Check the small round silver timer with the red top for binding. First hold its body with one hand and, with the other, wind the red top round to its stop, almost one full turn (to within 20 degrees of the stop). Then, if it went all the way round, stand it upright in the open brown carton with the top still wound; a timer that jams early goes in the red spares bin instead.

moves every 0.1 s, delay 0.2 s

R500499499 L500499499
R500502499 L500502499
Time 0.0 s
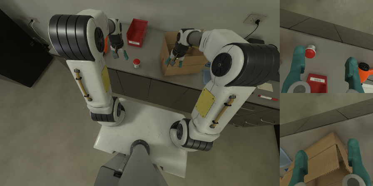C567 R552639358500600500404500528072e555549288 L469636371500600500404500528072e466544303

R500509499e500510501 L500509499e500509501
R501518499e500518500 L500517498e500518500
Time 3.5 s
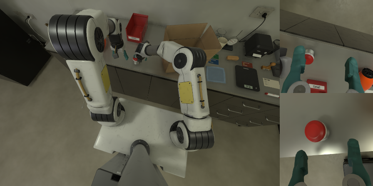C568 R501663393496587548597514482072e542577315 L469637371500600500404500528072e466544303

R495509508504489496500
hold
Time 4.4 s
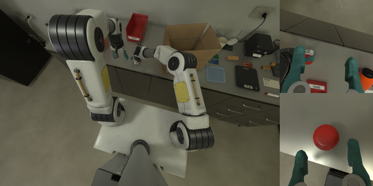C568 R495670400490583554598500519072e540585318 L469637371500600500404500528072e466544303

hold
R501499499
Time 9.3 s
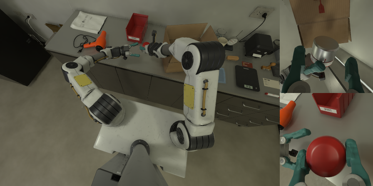C568 R511643401466557575592505539065e544562304 L499649400599503515488462592072e417614327

hold
L502498499
L512499501
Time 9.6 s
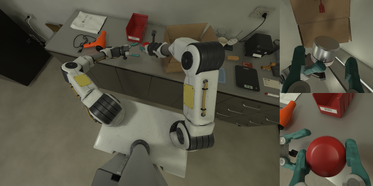C568 R510643401466557575592505539065e544562304 L499648399599503515488462592072e417613327

L524499502
L530500503
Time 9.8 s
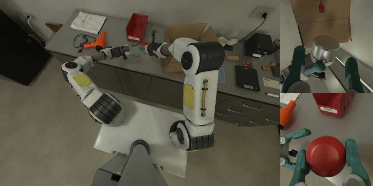C568 R510643401466557575592505539065e544562304 L499648400599503515488462592072e417613327

L529500503501501500500
L522500502
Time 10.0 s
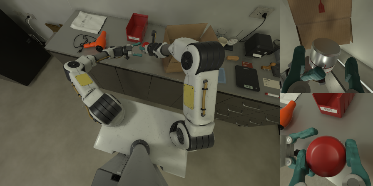C568 R511643401466557575592505539065e544562304 L505648400599503514488462592072e419614329

L516499500500500500460
L509498500500499500460
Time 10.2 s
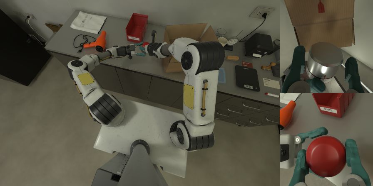C568 R510643401466557575592505539065e544562304 L511649401599503513489461592072e421615331

L505498499500500500460
L503499499
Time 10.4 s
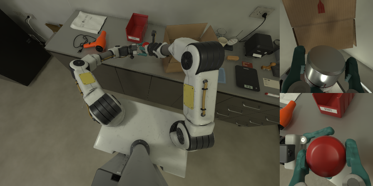C568 R510643401466557575592505539065e544562304 L513649402599503514489462592072e423616333

L502499499500500500460
L501499499500500500490
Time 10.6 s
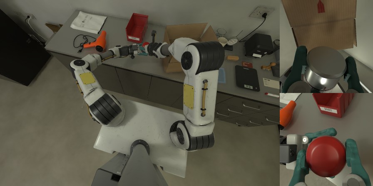C568 R510643401466557575592505539065e544562304 L514649402599503514489462592065e424616333

L501499499500500500490
L501499498500500500490
hold
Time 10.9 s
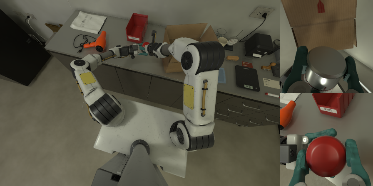C568 R510643401466557575592504539065e544562304 L514649402599503513489462592064e424616333

hold
hold
L501499499
hold
hold
R501499498500500500510
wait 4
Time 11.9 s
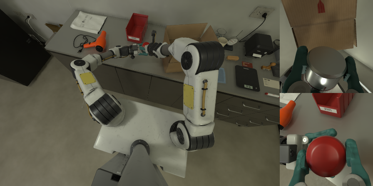C568 R511643401466557575592504539065e544562304 L514649402599503513489462592064e424616333

hold
R500499498498500499500
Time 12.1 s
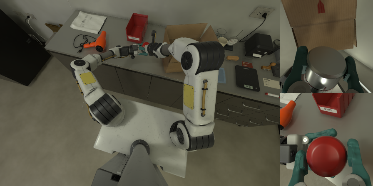C568 R510643401466557575592504539072e544562304 L514649402599503514489462592064e424616333

R500500497494499497500
R501502497490499495500
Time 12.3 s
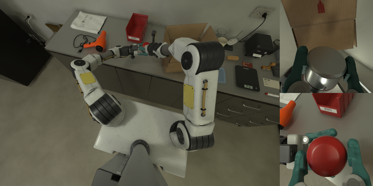C568 R510643401466557575592504539072e544562304 L514649402599503514489462592064e424616333

R502502497487500494500
R502500498485500493500
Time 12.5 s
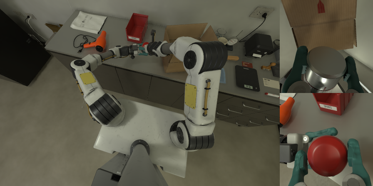C568 R510643401466560572592504539072e546562304 L514649402599503514489462592064e424616333

R502498498482499493500
R502498497481499493500
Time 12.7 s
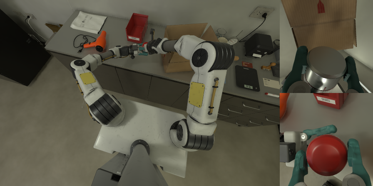C568 R510644400470570565592504538072e552564306 L514649402599503514488462592064e424616333

R501500495482499493500
R500500495485499494500
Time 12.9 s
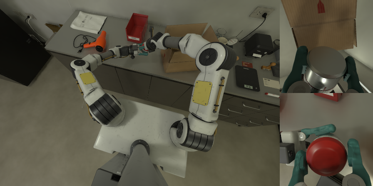C568 R511643400474579555592504539072e559568309 L514649402599503514489462592064e424616333

R500500496490499496500
R501499497494500497460
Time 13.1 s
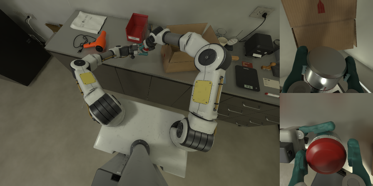C568 R511644400477587545592504539072e560572311 L514649402599503514489462592064e424616333

R501499497496500498460
R501499498497500499460
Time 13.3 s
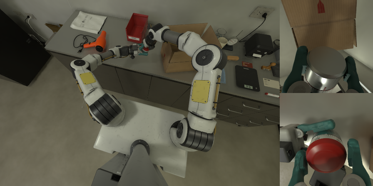C568 R511644399479589540592504539072e560575313 L514649402599503514489462592064e424616333

hold
R500500498500500500490
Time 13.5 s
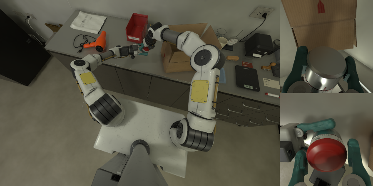C568 R511644399480591537592504539072e559575313 L514649402599503514489462592064e424616333

R500499498500500500490
R500499498500500500490
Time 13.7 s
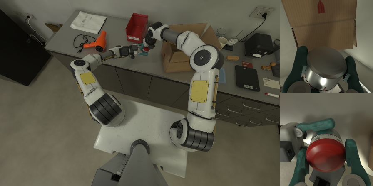C568 R511644399481591536592504539064e558576314 L514649402599503514489462592064e424616333

hold
hold
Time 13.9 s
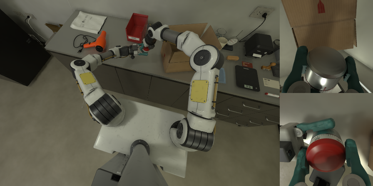C568 R511644399481591536592504538064e558576314 L514649402599503513489462592064e424616333

hold
hold
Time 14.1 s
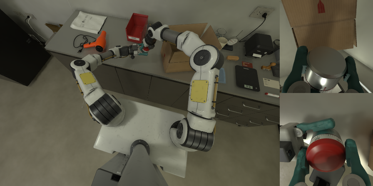C568 R511644399481591536592504538064e558576314 L514649402599503513489462592064e424616333

R501499498498508504500
R501499499496519508500
R500499499494530512500
